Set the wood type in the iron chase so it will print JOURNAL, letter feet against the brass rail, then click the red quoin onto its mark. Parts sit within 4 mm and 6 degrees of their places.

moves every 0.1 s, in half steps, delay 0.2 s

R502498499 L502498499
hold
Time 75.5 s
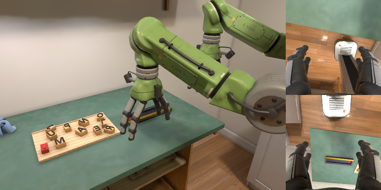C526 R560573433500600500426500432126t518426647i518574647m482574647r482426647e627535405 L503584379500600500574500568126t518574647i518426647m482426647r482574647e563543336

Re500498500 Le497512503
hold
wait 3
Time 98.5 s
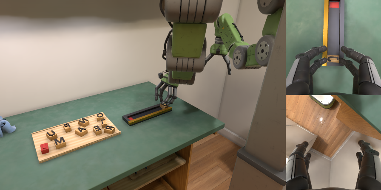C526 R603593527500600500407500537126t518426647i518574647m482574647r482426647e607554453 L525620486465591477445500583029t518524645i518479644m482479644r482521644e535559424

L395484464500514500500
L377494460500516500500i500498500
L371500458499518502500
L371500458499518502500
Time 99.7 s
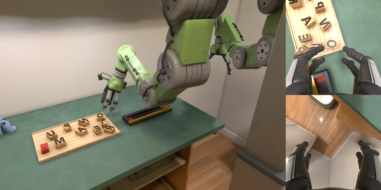C526 R603592526499600500407500537126t518426647i518574647m482574647r482426647e607554453 L453616463460591490477500597047t518531647i518469647m482469646r482531646e511569400

L482504493502504501500
hold
hold
hold
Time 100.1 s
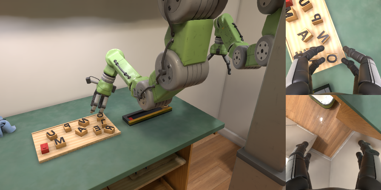C526 R603592526500600500407500537126t518426647i518574647m482574647r482426647e607554453 L445618461459591492481500598047t518531647i518469647m482469646r482531646e509569399

hold
hold
L503506497
L505514494500498500500
L505524494
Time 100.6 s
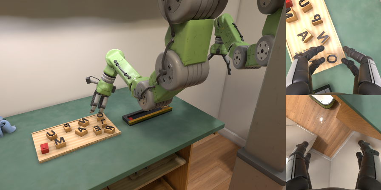C526 R603592526500600500407500537126t518426647i518574647m482574647r482426647e607554453 L445618461459591492481500598047t518531647i518469647m482469646r482531646e509569399

L503530497
L501526498
L501518498
L501508498
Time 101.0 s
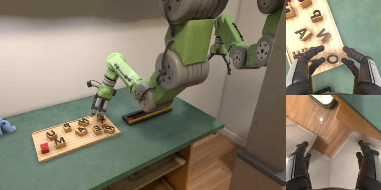C526 R603592526500600500407500537126t518426647i518574647m482574647r482426647e607554453 L446623460459591492480500598047t518531647i518469647m482469646r482531646e510570398

L500502497
L500500497
hold
hold
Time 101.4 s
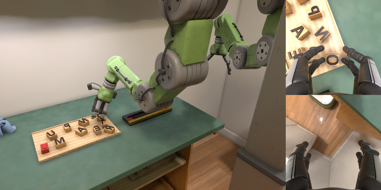C526 R603592527500600500407500537126t518426647i518574647m482574647r482426647e607554453 L446626460459591492480500598047t518531647i518469647m482469646r482531646e510571398

hold
Lt500495500i500505500m500505500r500495500
hold
Lt500495500i500505500
Lt500499500i500501500m500501500r500499500
Lt500494498i500509498m500509498r500491498
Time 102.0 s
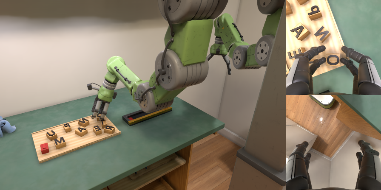C526 R603592526500600500407500537126t518426647i518574647m482574647r482426647e607554453 L446626460459591492480500598037t518526647i518473647m482473647r482527647e510571398

Lt500487496i500518494m500519494r500481494
Lt500482493i500525490m500526490r500474490
Lt500488496i500517494m500523492r500477492
L500492497t500509504i500488505m500502501r500499501
L500480497r500498501
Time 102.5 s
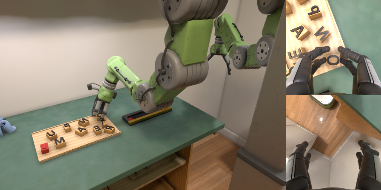C526 R603592526500600500407500537126t518426647i518574647m482574647r482426647e607554453 L446626460459591492480500598010t518515643i518488642m482475646r482525646e510571398

L504466498
L510452503500498500500
L528452507500494500500t500501500m500504500r500496500
L551462514500492500500m500505499r500495500
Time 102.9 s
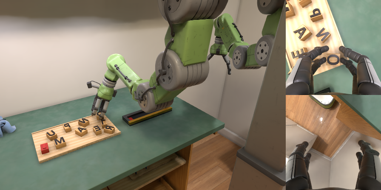C526 R603592526500600500407500537126t518426647i518574647m482574647r482426647e607554453 L446621460459591492480500598029t518523647i518478646m482473647r482527647e510570398

L577476520500488500500r500495499
L600488526500484500500m500506499r500494499
L615498531498482499500m500506498r500494498
L620500535498482499500r500494498
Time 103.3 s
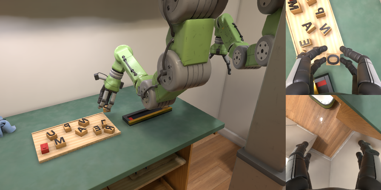C526 R603592526500600500407500537126t518426647i518574647m482574647r482426647e607554453 L456614463459591490475499597031t518524647i518477647m482474648r482526648e513569400

L621500536500480497500m500507498r500493498
L622500534501480498500m500507498r500493498
L621504533500480500500m500508498
L621510533498482499500r500492498
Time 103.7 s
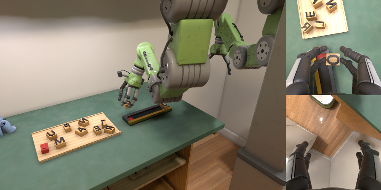C526 R603592527500600500407500537126t518426647i518574647m482574647r482426647e607554453 L482614471461591484462500592031t518524647i518477647m482474647r482526647e520567405

L612514531500482497500
L600516526501484498500m500509498
L577514520501488498500m500509497r500491497
L551510511501492498500
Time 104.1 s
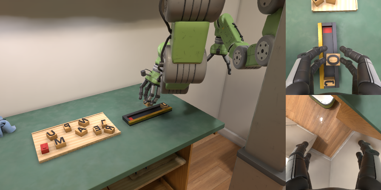C526 R603592527500600500407500537126t518426647i518574647m482574647r482426647e607554453 L507616478463590478449500586031t518524647i518477647m482474647r482526647e528563415

L526504503m500510497
L508500499r500490497
hold
Lm500511497
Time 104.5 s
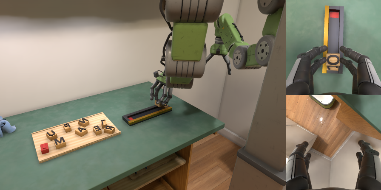C526 R603593527500600500407500537126t518426647i518574647m482574647r482426647e607554453 L519618482464590476444500583031t518524647i518477647m482474647r482526647e532561420

L498500499500500500500r500489497
hold
L500498497m500512497
hold
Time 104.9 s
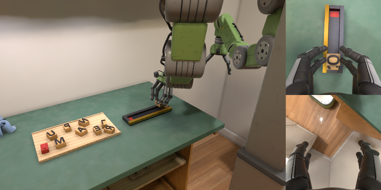C526 R603592527500600500407500537126t518426647i518574647m482574647r482426647e607554453 L520618482465591476444500583031t518524647i518477647m482474647r482526647e532561420

Lr500488497
hold
Lm500513497
L500500497r500487497
L500506497500502500500
L500512497m500514497
L500514497r500486497
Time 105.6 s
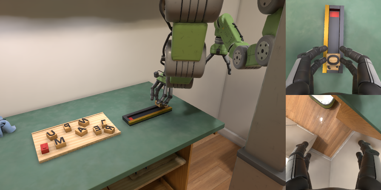C526 R603592527500600500407500537126t518426647i518574647m482574647r482426647e607554453 L520619482465591476444500583031t518524647i518477647m482474647r482526647e532561420

L500516497
L501518498m500514496r500486496
L501514498r500485496
L503508500m500515496
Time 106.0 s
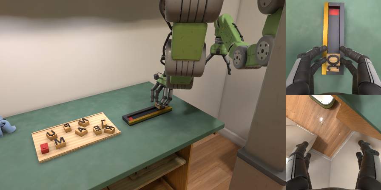C526 R603592527500600500407500537126t518426647i518574647m482574647r482426647e607554453 L520622482464590476445500583031t518524647i518477647m482475647r482526647e532562420

L501506498
L501502498m500515495r500485495
Lr500484495
Lm500516495
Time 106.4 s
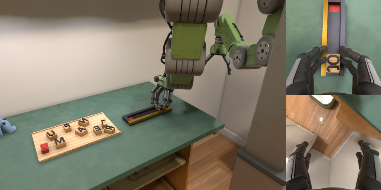C526 R603593527500600500407500537126t518426647i518574647m482574647r482426647e607554453 L520624482464590476445500583031t518524647i518477647m482475647r482526647e533562420

hold
hold
Lt500506500i500494500m500511496r500489496
Lt500510500i500489500m500505497r500495497
Li500490500m500503497r500497497
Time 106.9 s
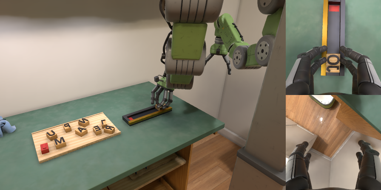C526 R603593527500600500407500537126t518426647i518574647m482574647r482426647e607554453 L520624482465591477445500583031t518524647i518476647m482475647r482525647e533562420

Lm500502498r500498498
Lm500501498r500499498
Lt500501500m500499499r500500499
Lm500498500r500501500
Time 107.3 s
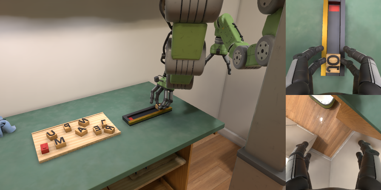C526 R603593527500600500407500537126t518426647i518574647m482574647r482426647e607554453 L520625482464590477445500583051t518533647i518466647m482474645r482527645e533562420

Lm500497501r500502501
Lm500496501r500504501
Lm500495502r500505502
Lr500505501
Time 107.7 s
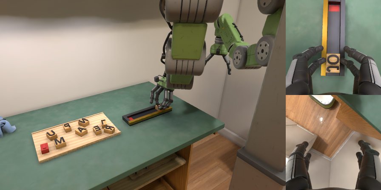C526 R603592527500600500407500537126t518426647i518574647m482574647r482426647e607554453 L520624482464590477445500583052t518534647i518466647m482471645r482528645e533562420

Lm500497501
hold
Lm500498500
hold
L500494497t500498500i500503500m500503500r500498500
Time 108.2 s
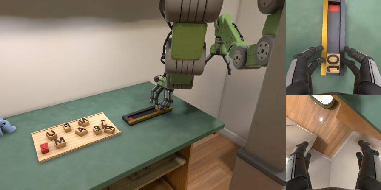C526 R603592527500600500407500537126t518426647i518574647m482574647r482426647e607554453 L520624482465591477445500583052t518534647i518466647m482467646r482533646e533562420

L500484497t500493498i500510498m500510498r500490498
L497470495t500487497i500518496m500519496r500482496
L489456491t500485497i500521495m500520495r500479495
L473454485t500504502i500494502m500494502r500506502
L455464476500498500500t500509502
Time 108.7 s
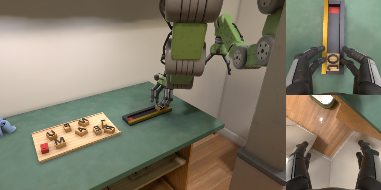C526 R603593527500600500407500537126t518426647i518574647m482574647r482426647e607554453 L520620482465591477445500583031t518525645i518478644m482479644r482522644e532561419

L433478465500496500500i500485503
L417490456500494500500m500493501
L399498449497494500500
L384500442499494502500
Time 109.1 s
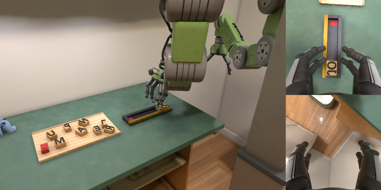C526 R603593527499600500407500537126t518426647i518574647m482574647r482426647e607554453 L509614476466591477443499582045t518531646i518470647m482470647r482530647e527563412

L378500437499492502500
L375500435499492502500
L374500436499494502500
L374498436499494502500
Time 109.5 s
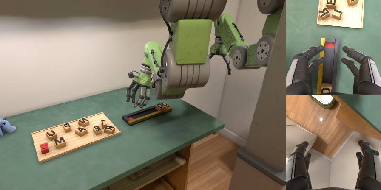C526 R603593527499600500407500537126t518426647i518574647m482574647r482426647e607554453 L487614466467591475440500580047t518531646i518469647m482469647r482531647e520565405

L374498436499492502500
L375500435500492503500
L375500437502494501500
L375500437500494500500
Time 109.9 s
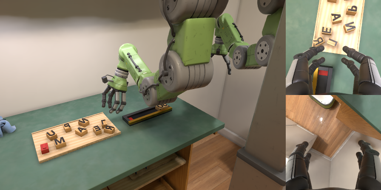C526 R603592526499600500407500537126t518426647i518574647m482574647r482426647e607554453 L460614452469591473435501576047t518531646i518468647m482469647r482531647e512567400

L375498437500492503500
L375500437500494503500
L381504440500494503500
L391508446500494503500
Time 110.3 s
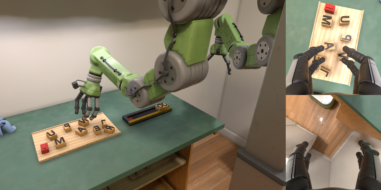C526 R603592526499600500407500537126t518426647i518574647m482574647r482426647e607554453 L434614439470591471431501573047t518531646i518468647m482469647r482531647e502566398

L409512456500496503500
L429514464500496503500
L449512473
L467508483
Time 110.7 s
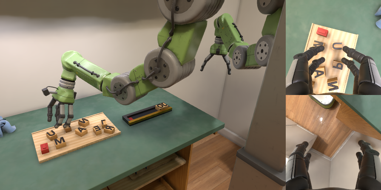C526 R603592526500600500407500537126t518426647i518574647m482574647r482426647e607554453 L410616427472591470428501570047t518531646i518468647m482469647r482531647e489562398

L482504493502500501500
hold
hold
hold
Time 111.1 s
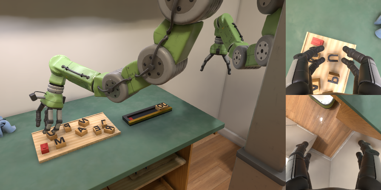C526 R603592526500600500407500537126t518426647i518574647m482574647r482426647e607554453 L402618423472591469427501569047t518531646i518468647m482469647r482531647e484560398

hold
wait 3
L503500500
hold
hold
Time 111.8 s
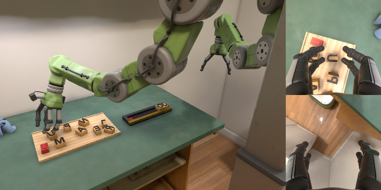C526 R603592526500600500407500537126t518426647i518574647m482574647r482426647e607554453 L402618423471591470427500569047t518531646i518468647m482469647r482531647e484561398

hold
L504504495
L505514494499498502500
L504524495
L504528498
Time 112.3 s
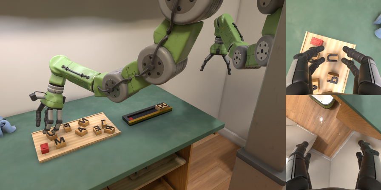C526 R603592526500600500407500537126t518426647i518574647m482574647r482426647e607554453 L402619423471591470427500569047t518531646i518468647m482469647r482531647e484561398

L501524498
L501518498
hold
hold
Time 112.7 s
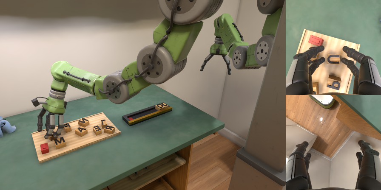C526 R603592526500600500407500537126t518426647i518574647m482574647r482426647e607554453 L403625422471590468427500568047t518531646i518468647m482469647r482531647e484562398

hold
hold
Lt500496500i500505500m500505500r500495500
hold
Lt500496500i500505500m500505500r500495500
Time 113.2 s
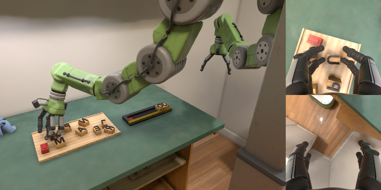C526 R603592526500600500407500537126t518426647i518574647m482574647r482426647e607554453 L403626423471590469427500568047t518531646i518468647m482469647r482531647e484562398

Lt500496500i500505500m500504500r500496500
Li500504499m500505499r500495499
Lt500491497i500514496m500516495r500484495
Lt500485494i500523491m500526490r500474490
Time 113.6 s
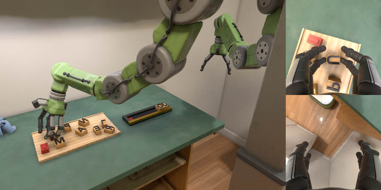C526 R603592526500600500407500537126t518426647i518574647m482574647r482426647e607554453 L403626423471590469427500568037t518527646i518474647m482473647r482527647e484562398

hold
L501492498t500506503i500491504m500501501r500499501
L501482498t500511505i500483507m500501501r500499501
L506466499m500502501r500498501
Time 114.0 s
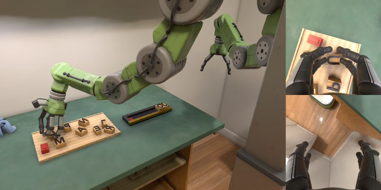C526 R603592526500600500407500537126t518426647i518574647m482574647r482426647e607554453 L403626423471590469427500568004t518513641i518493640m482475646r482525646e484562398

L509452502
L522452508m500504499r500496499
L541460519500502500500m500505499r500495499
L565476528498504499500e537516502
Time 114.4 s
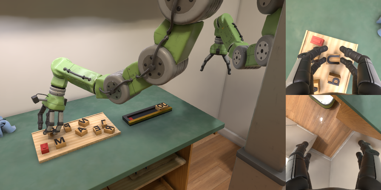C526 R603592526500600500407500537126t518426647i518574647m482574647r482426647e607554453 L404619423471590469427500568030t518523646i518477647m482473648r482527648e485562398

L586488541498506499500m500506498r500495498e547522503
L605498549498506499500r500494498
L622500557501506498500
L631500562501506498500m500506498r500493498
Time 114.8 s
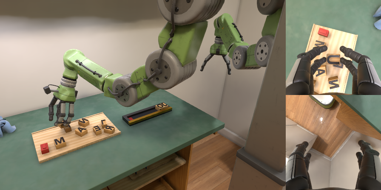C526 R603592526500600500407500537126t518426647i518574647m482574647r482426647e607554453 L416613429470590470429500570031t518524646i518477647m482474647r482526647e494565398

L632500563498506499500m500507498
L632502563498508499500r500492498
L632502563500508497500m500508498
L633500562500508497500
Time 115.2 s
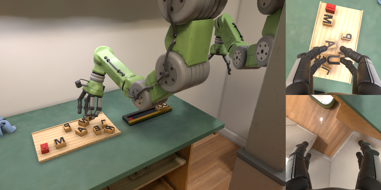C526 R603592526500600500407500537126t518426647i518574647m482574647r482426647e607554453 L443613442468590472433499574031t518524646i518477647m482474647r482526647e507568397

L633500562500506497500r500492498
L632500563500506497500m500509498r500491498
L634502565500508497500
L629506561501508498500m500510498
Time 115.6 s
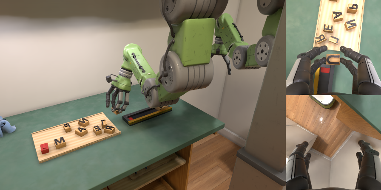C526 R603592527500600500407500537126t518426647i518574647m482574647r482426647e607554453 L474613458466590474438500578031t518524646i518477647m482474647r482526647e518567402

L622508557501506498500r500490498
L605512549501506498500
L587516539m500510498r500489498
L563514527501504498500m500511497
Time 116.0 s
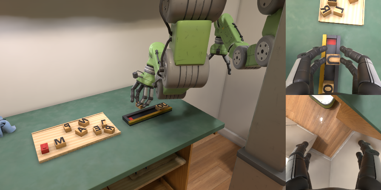C526 R603592527500600500407500537126t518426647i518574647m482574647r482426647e607554453 L501615472465590475442500581031t518524646i518477647m482474647r482526647e526564411

L540510518
L520506507r500489497
L507502501m500512497r500488497
hold
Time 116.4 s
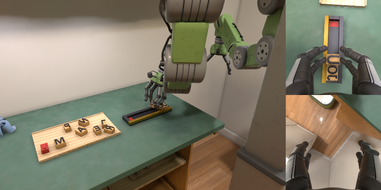C526 R603593527500600500407500537126t518426647i518574647m482574647r482426647e607554453 L512617477464590476444500583031t518524646i518477647m482474647r482526647e529563415

hold
L500498497m500513497r500487496
hold
hold
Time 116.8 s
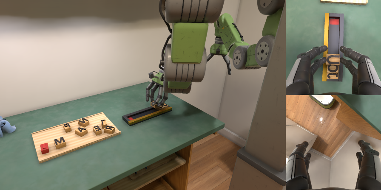C526 R603592527500600500407500537126t518426647i518574647m482574647r482426647e607554453 L513618477465591476444500583031t518524646i518477647m482474647r482526647e530564415

Lm500514496r500487496
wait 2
Lm500515496r500486496
hold
L498498496
Lm500516495
Lr500486495
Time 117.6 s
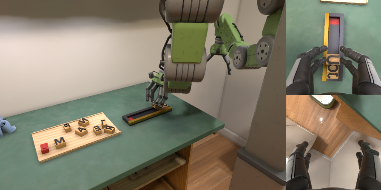C526 R603593527500600500407500537126t518426647i518574647m482574647r482426647e607554453 L513618477465591476444500583031t518524646i518477647m482474647r482525647e530564415

Lr500485495
Lm500517495
L500500497
L498504499
L498510499r500484495
L498514499
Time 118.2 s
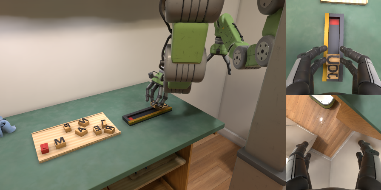C526 R603593527500600500407500537126t518426647i518574647m482574647r482426647e607554453 L513618477465591476444500583031t518524646i518477647m482475647r482525647e530564415

L500518500m500518494
L501520498
L501518496r500483495
L501512498
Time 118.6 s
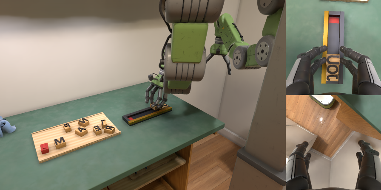C526 R603592527500600500407500537126t518426647i518574647m482574647r482426647e607554453 L513621478465591476444500583031t518524646i518477647m482475647r482525647e529564415

L503508500m500518494
L503504500m500519494
L501500498r500482495
hold
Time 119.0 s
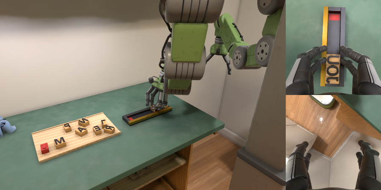C526 R603592527500600500407500537126t518426647i518574647m482574647r482426647e607554453 L514624478465591476444500583031t518524646i518477647m482475647r482525647e530565416

hold
Lt500506500i500494500m500513496r500488496
Lt500510500i500489500m500508496r500493496
Li500490500m500506497r500495497
